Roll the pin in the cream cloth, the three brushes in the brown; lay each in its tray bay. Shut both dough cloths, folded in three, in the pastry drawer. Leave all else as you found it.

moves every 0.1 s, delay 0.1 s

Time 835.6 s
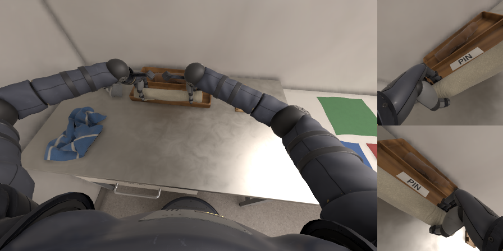C557 R506626375500600500507500600037t515503624i523555627m503555628r487558622l472557609e572584307 L449626379500600499493499400036t515491624i521440627m504440627r487446622l472436609e389565300 E506557

Lm500515494 B510500499
B510500499
Lt503460491i499524491 B510500500
B510500500
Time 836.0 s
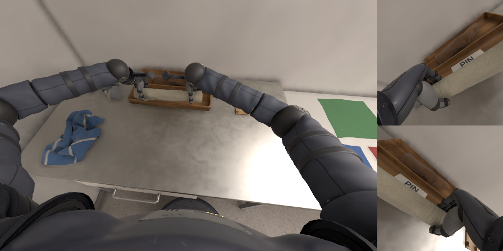C557 R506626375500600500507500600037t515503624i523555627m503555628r487558622l472557609e572584306 L449626379500600499493499400036t515491624i521440627m503440627r487446623l472436609e389565300 E506557

Lt503459491 B509500500
Li504524491m502515493 B508500500
Li504525491 B508500500
B507500500
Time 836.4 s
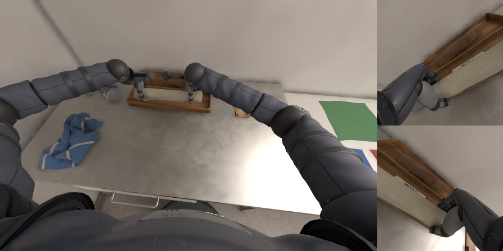C557 R506626375500600500507500600037t515503624i523555627m503555628r487558622l472557609e572584306 L449626379500600499493499400036t515491624i517440627m502441628r486446623l472436609e389565300 E506557

B505500500
B504500501
hold
B501500501
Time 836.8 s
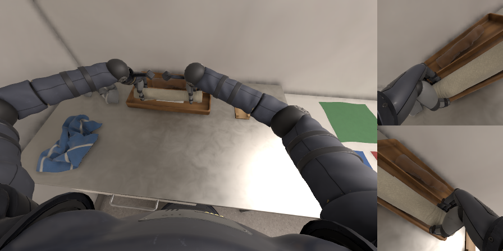C557 R506626375500600500507500600037t515503624i523555627m503555628r487558622l472557609e572584306 L449626379500600499493499400036t515491624i518440627m502441628r487446623l473436609e389565300 E506557

B501500501
B503500501
B503500501
hold
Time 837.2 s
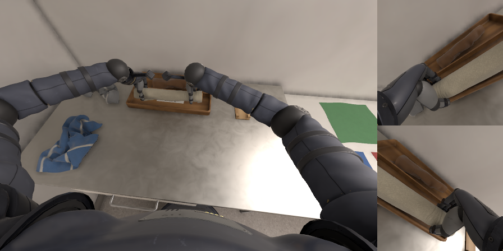C557 R506626376500600500507500600037t515503624i523555627m503555628r487558622l472557609e572584307 L449626379500600499493499400036t515491624i518440627m502441628r487446623l473436609e389565300 E506557

hold
hold
R500499498500500500500 L500499498500500500500
hold
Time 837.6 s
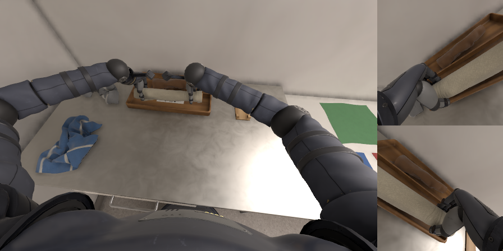C557 R506626375500600500507500600037t515503624i523555627m503555628r487558622l472557609e572584306 L449626379500600499493499400036t515491624i518440627m502441628r487446623l473436609e389565300 E506557

hold
hold
hold
hold
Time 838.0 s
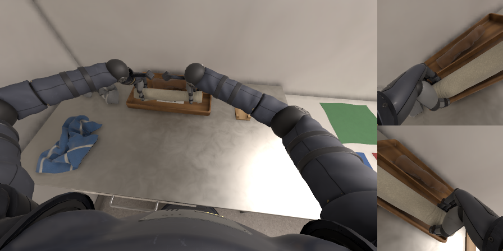C557 R506627375500600499507501600036t515503624i523555627m503555628r487558622l472557609e572584306 L449626379501600499492499400036t515491624i518440627m502441628r487446622l473436609e389565300 E506557

hold
R499501504 L500501505
R499503508500501500500 L499504510
R498506511 L498507513501500501500
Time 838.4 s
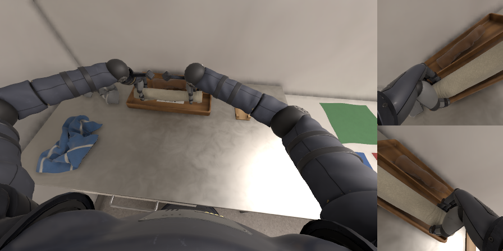C557 R505627376500600500507500600036t515503624i523555627m503555628r487558622l472557609e572584307 L449626380501600499493499400036t515491624i518440627m502441628r487446622l473436609e389565300 E506557

R497509513501502500500 L498510515501501501500
R498511511 L499513513
R499513508 L500514510
R500516506 L501516506501500501500
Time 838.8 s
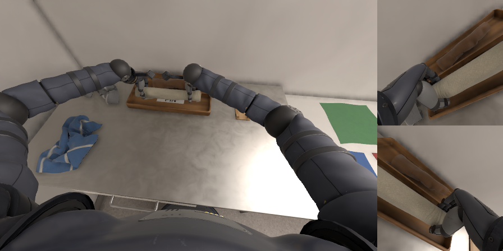C557 R505631381500600500509500600036t515503624i523555627m503555628r487558622l472556609e568584307 L448631386500600500491500400036t515491624i518440627m502441628r487446623l473436609e392568303 E506557

R500518504 L501519504
R500519504 L501519504
R501517506r501495498 L501518506
R501513506 L501514506
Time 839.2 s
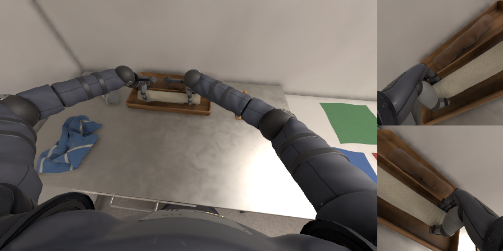C557 R505639384500600500509500600037t516503624i523555627m503555628r487558622l472556609e564587306 L448639389500600500491500400036t515491624i518440627m502441628r487446623l473436609e395571304 E506557

R501509505 L501509505
R500504502 L500504502
hold
hold
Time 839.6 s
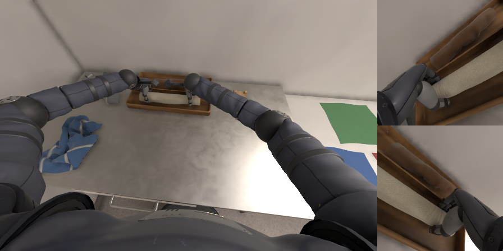C557 R505644386500600500509500600036t516503624i523555627m503555628r487558622l472556609e562588305 L449644391500600500491500400036t515491624i518440627m502441628r487446623l473436609e398574305 E506557

hold
hold
hold
L501499500
L501498500
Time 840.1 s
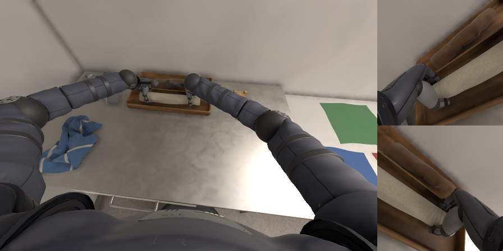C557 R505644386500600501509499600036t516503624i523555627m503555628r487558622l472556609e562588305 L449644391500600500491500400036t515491624i518440627m502441628r487446623l473436609e398574305 E506557

hold
hold
hold
R500500500499501500500 L501501500
R499502500 L501503500
